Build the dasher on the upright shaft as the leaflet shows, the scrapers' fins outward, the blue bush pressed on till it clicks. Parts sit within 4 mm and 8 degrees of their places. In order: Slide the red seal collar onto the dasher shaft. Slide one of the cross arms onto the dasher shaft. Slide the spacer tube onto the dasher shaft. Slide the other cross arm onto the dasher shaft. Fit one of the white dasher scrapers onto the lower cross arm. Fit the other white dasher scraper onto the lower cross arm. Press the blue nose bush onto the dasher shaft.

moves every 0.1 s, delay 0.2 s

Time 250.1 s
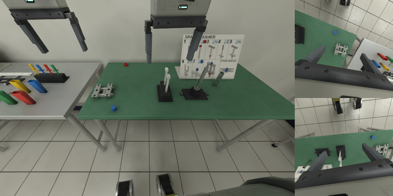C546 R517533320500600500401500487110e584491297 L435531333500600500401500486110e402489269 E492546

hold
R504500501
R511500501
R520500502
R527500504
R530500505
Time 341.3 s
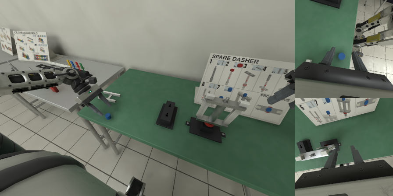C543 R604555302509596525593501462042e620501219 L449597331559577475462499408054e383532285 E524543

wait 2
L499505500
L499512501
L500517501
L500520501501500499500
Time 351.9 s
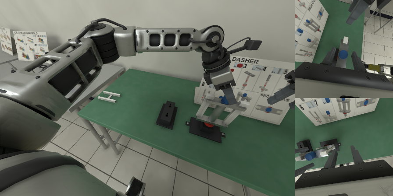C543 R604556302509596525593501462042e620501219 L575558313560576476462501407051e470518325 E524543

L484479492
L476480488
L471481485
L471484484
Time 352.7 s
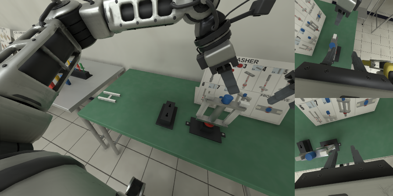C543 R604556302509596525593501462042e620501219 L559540305560576476462501407051e455509325 E524543

L498499499
hold
hold
hold
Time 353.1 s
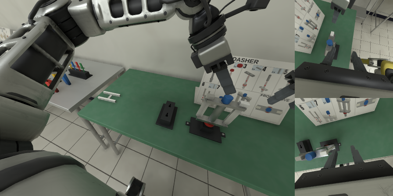C543 R604556302509596525593501462042e620501219 L555539303560576476462500407051e451508325 E524543

hold
hold
hold
hold
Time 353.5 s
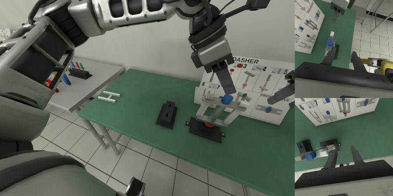C543 R604556302509596525593501462042e620501219 L555539303560576476462500407051e451508325 E524543

hold
hold
hold
hold
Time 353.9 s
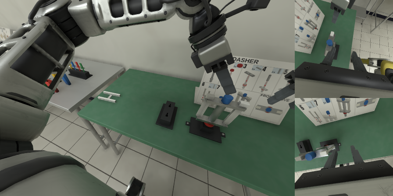C543 R604556302509596525593501462042e620501219 L555539303560576476462500407051e451508325 E524543

done
